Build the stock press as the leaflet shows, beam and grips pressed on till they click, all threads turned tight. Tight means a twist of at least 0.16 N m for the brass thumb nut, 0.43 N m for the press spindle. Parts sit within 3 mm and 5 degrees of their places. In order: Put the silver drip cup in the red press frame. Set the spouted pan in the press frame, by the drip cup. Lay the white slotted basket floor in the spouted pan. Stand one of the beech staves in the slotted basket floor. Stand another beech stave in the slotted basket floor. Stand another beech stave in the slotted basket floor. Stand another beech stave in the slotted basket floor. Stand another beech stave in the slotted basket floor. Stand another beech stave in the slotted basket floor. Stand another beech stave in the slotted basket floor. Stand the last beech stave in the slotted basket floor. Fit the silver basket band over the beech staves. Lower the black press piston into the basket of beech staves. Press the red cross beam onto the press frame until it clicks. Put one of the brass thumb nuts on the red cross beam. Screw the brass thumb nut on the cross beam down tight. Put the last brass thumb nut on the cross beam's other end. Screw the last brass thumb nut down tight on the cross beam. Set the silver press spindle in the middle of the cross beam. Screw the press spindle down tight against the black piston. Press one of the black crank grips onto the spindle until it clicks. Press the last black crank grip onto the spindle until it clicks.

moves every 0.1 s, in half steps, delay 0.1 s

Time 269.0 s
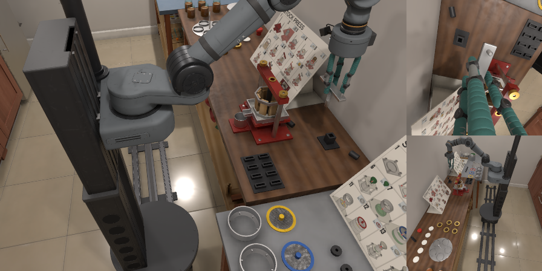C546 R603642442506600501469503405036e543559425

R420450553
R418470564498500506500
R419484573499500507500
R419496576499500507500
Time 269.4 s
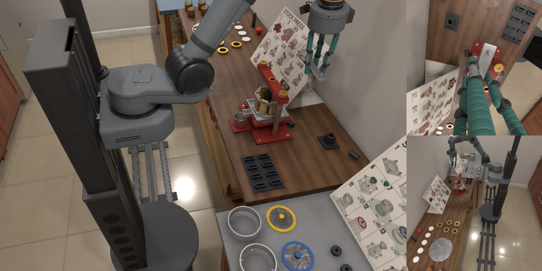C546 R586632453505600500469502405036e530549429

R422504575
R427512569499500504500
R439516558
R461520538500500503500
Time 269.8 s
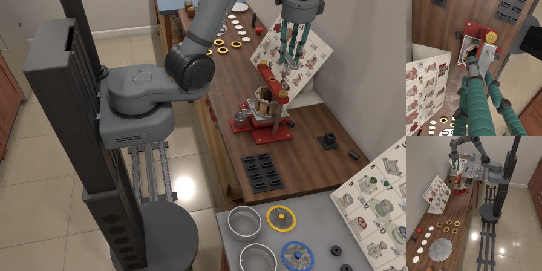C546 R570633468502600499469500405036e522545436

R483520517
R496512502
R498504499502500501500
hold
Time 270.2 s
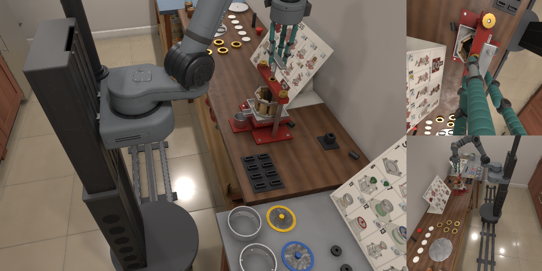C546 R565637474500600499469499405036e520545439

hold
hold
hold
R501498498
R502498501
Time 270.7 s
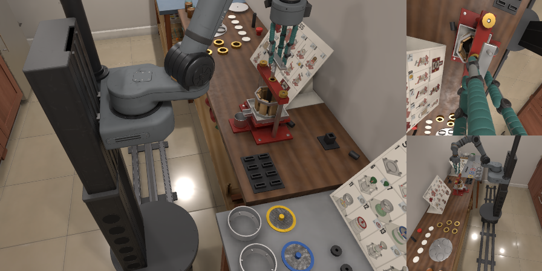C546 R564637474500600500469500405036e520545439

hold
R500498500
hold
hold
R498498499497500497500
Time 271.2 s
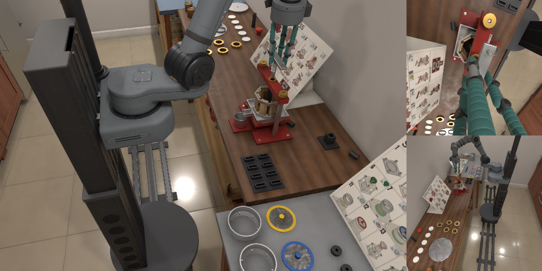C546 R565637474500600500469500405036e521545439

R498500499495498493500
R499504502
R499508502
R500510500
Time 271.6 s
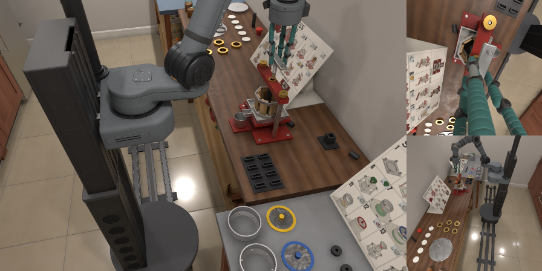C546 R565638474503600497470498405036e519545440

R500510500
hold
hold
hold
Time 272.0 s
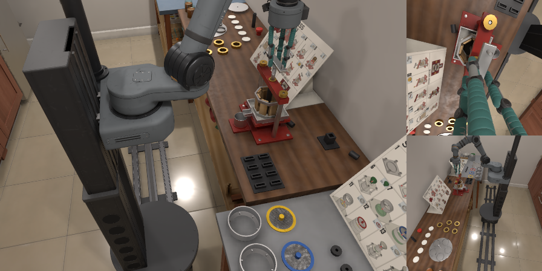C546 R564640474503600497470498405036e520545440

R500506500
R500512500
R500518500
R500520500
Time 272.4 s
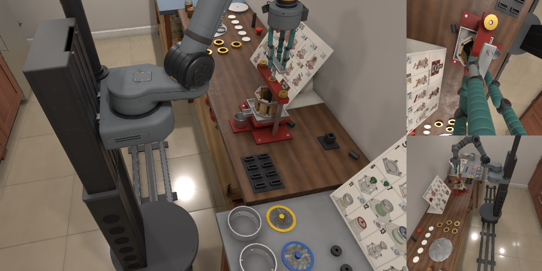C546 R564641474503600497470498405036e520546440

R500520500
R500514500500504500500
R500506497500516500500
R500500497500530500500
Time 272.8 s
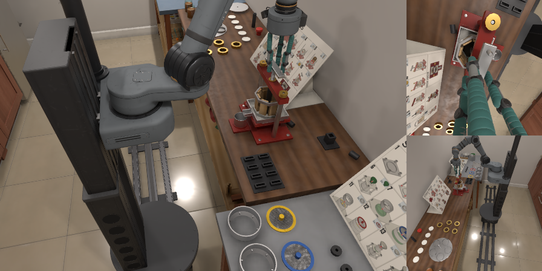C546 R564646474503600497469498405036e521547441

R498500499498538499500
R498500499498538499500
R498500499500538500500
R498500499500538500500
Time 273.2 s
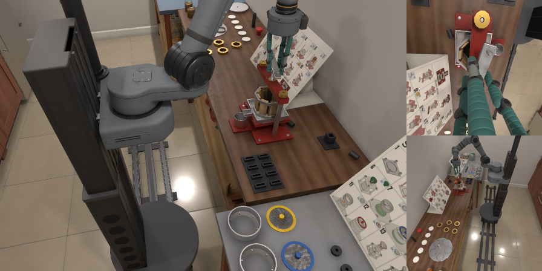C546 R564646473502600497446498416036e522547442

R498500499498538499500
R498502499498536499513
R500502500498522499500
hold
